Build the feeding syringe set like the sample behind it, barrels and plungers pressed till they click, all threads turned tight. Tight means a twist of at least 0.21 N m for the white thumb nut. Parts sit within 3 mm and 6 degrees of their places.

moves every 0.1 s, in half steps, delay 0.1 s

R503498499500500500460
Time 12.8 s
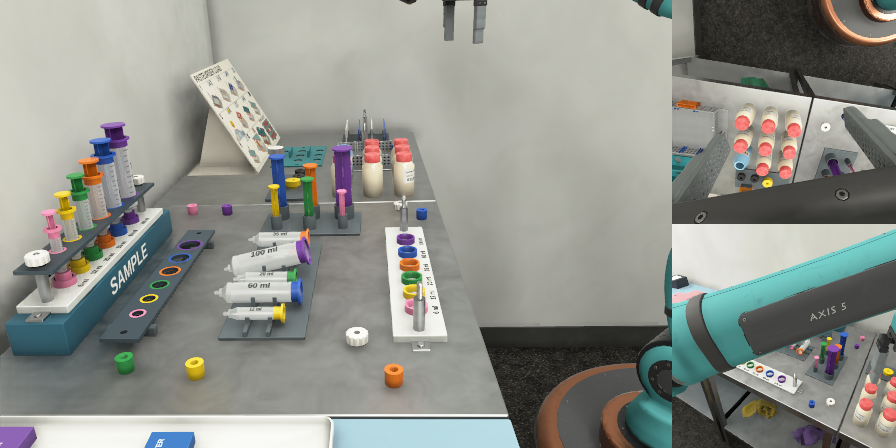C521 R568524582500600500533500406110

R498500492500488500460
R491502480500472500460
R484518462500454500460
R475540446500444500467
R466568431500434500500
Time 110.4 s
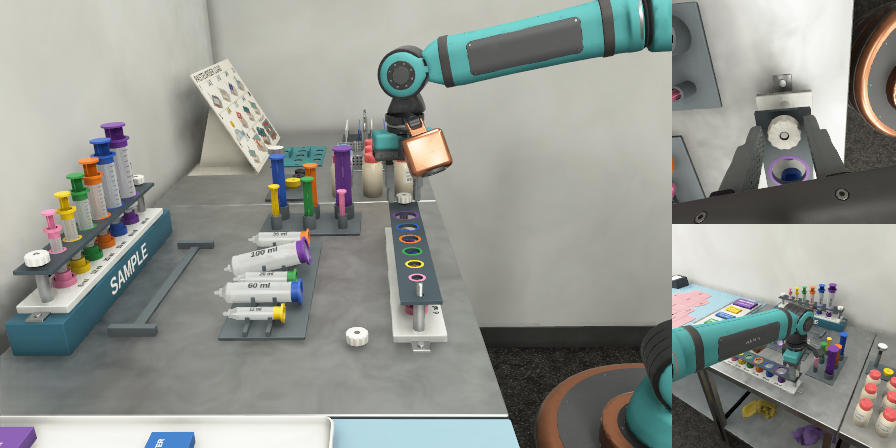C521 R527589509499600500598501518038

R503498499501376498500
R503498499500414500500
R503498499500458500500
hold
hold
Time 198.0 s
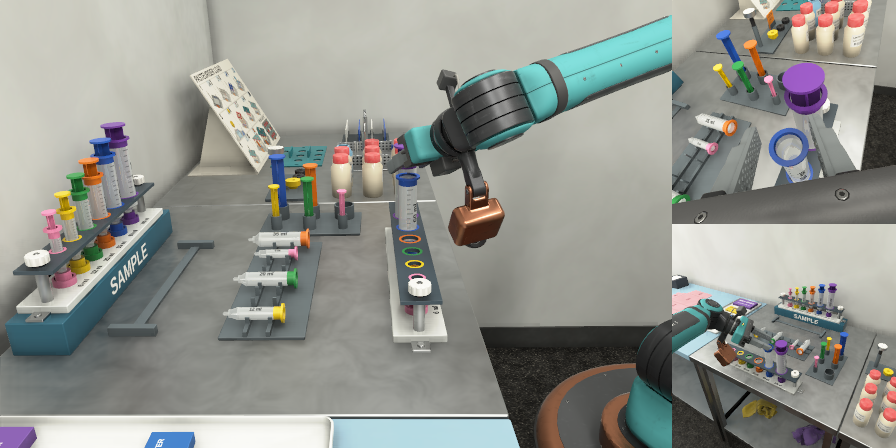C521 R525562483463552577590500543047

R439442570464544489500
R417470590457552489500
R408490600453554492500
R402506602453554496500
R400516602452554501500
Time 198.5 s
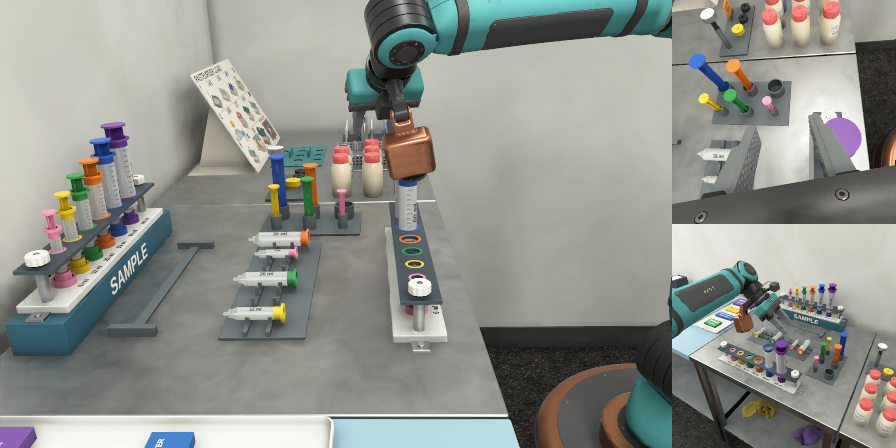C521 R513551495488572569599500516047

R399522599454554506500
R397524598454554509500
R396524597454554513500
R394524596456554517500
R400524590459552519500
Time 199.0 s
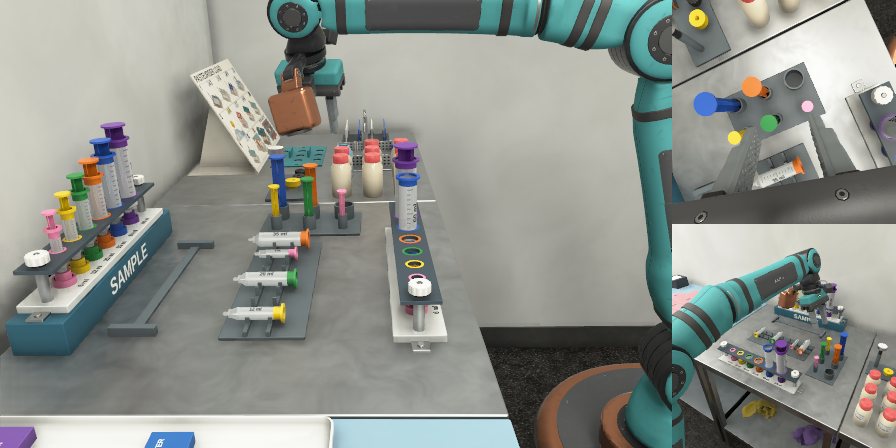C521 R487556520510594532595500469047

R410524578463548521500
R433522557470540521500
R456518536477532518500
R479508515488520511500
hold
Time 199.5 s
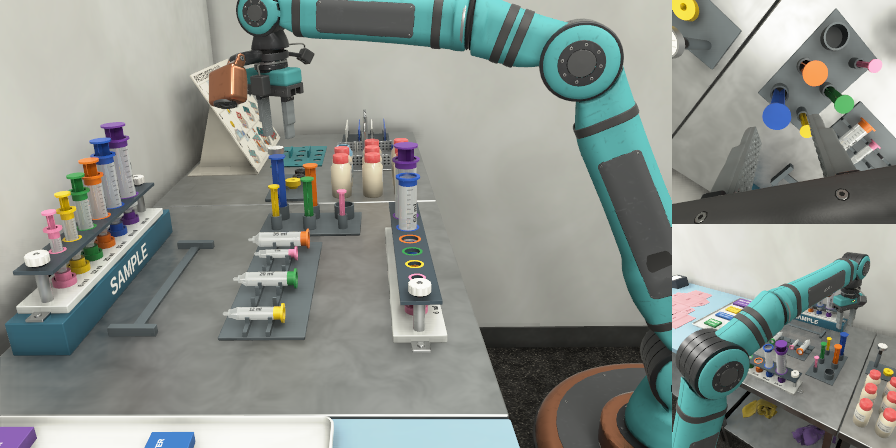C521 R468562536502600502578499438047

R501498498
hold
hold
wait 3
R503496495
hold
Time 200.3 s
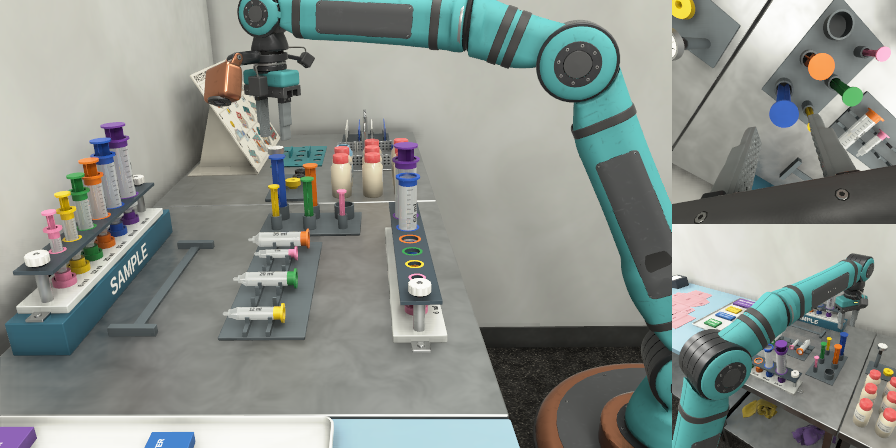C521 R467563537500600500576500435047

hold
hold
hold
R502516501
R503534502
R503544502
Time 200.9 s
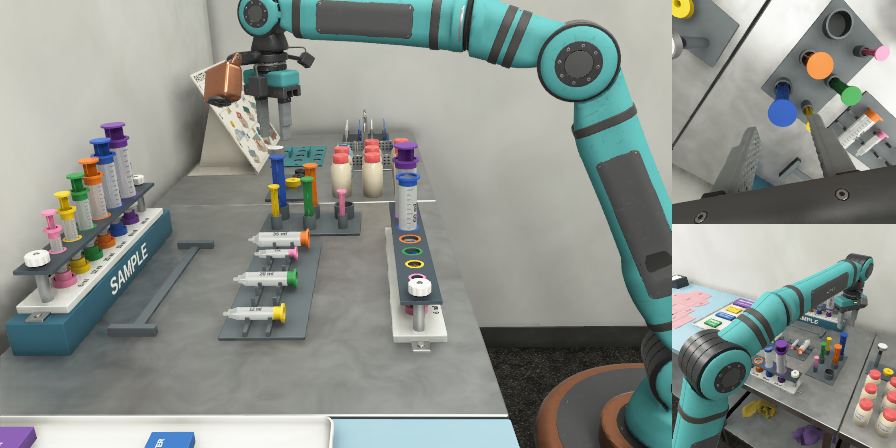C521 R467563536500600500576500435047

R503542499
R501536498
R501532498
R503518499
hold
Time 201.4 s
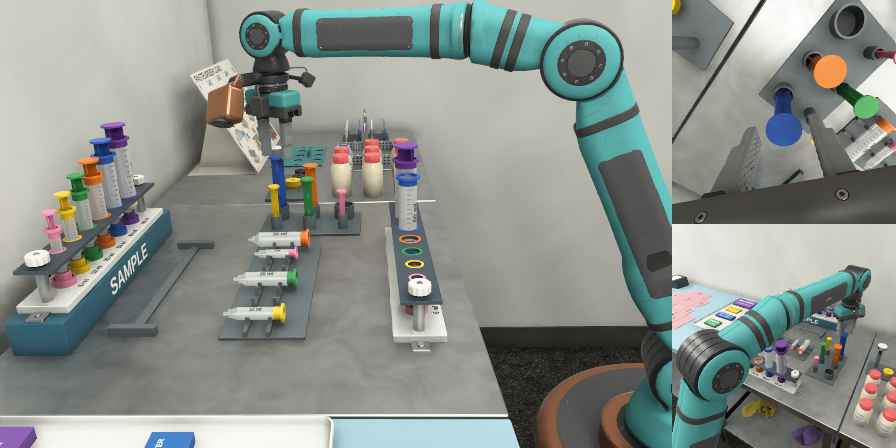C521 R467573537500600500576500435047

hold
hold
hold
R503498499499500502460
R503498499499500502460
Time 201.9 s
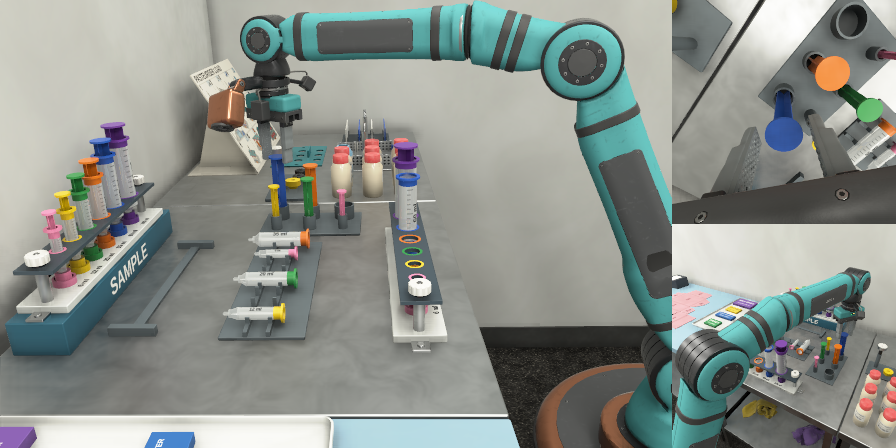C521 R467574537500600500576500435043

R503498499500500500467
hold
hold
hold
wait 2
R501472498
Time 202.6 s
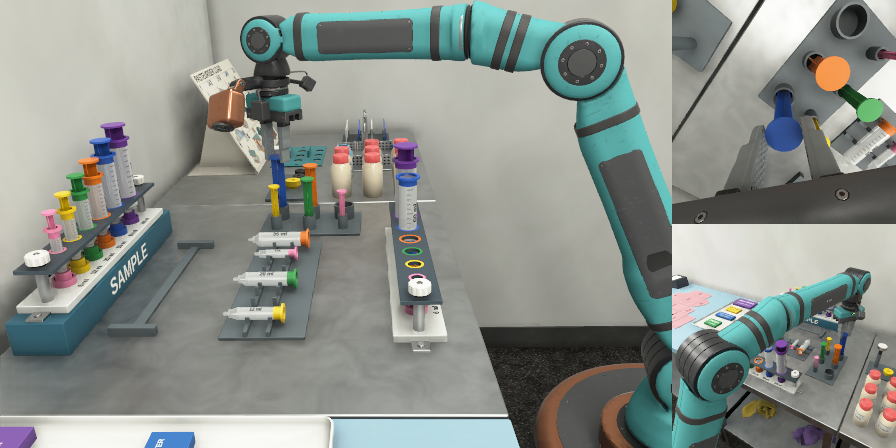C521 R467574537500600500576500435032

R504448498
R505422496
R511412490
R528398475
R548388455
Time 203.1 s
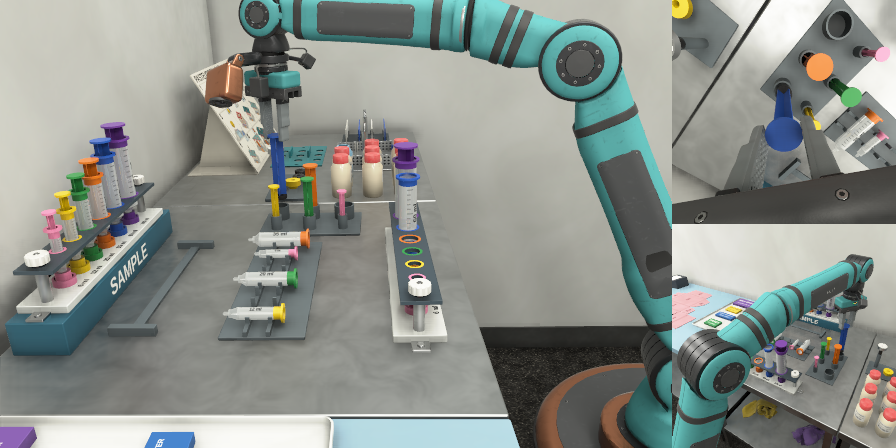C521 R468562536500600500576500435032

R573388433
R587398418
R599414407
R604424403
R606432399
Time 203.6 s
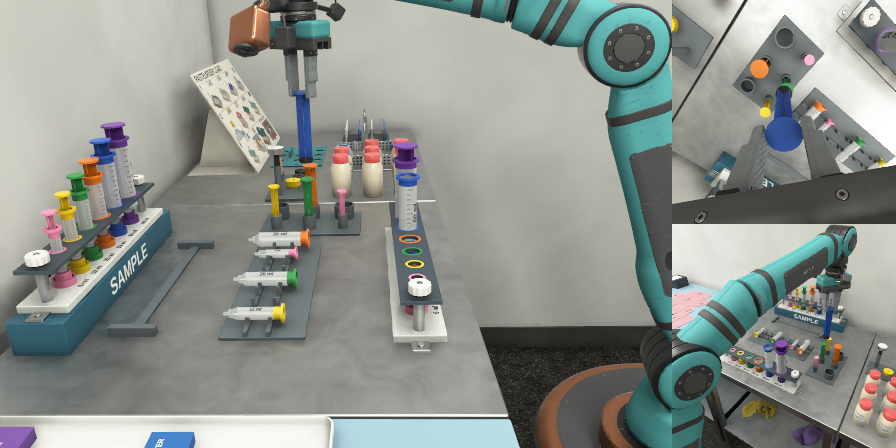C521 R485539520500600500576500435032

R608434398
R609438396
R610444397
R611454395
R609470399
